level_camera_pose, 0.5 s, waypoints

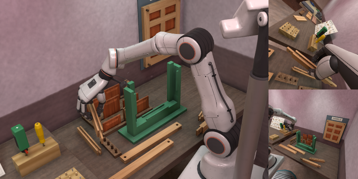R -233 912 1191, -4 99 12, -91 2 -42, 17, tips 23 47 178, 30 87 177, 5 85 175, -14 57 94, -30 56 84. Base. Camera 1133, -3 55 83, 100 5 0
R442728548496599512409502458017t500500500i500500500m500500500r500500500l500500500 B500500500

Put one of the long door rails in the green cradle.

R478696554497597525400498496003t503533488i499483494m501486493l501500500
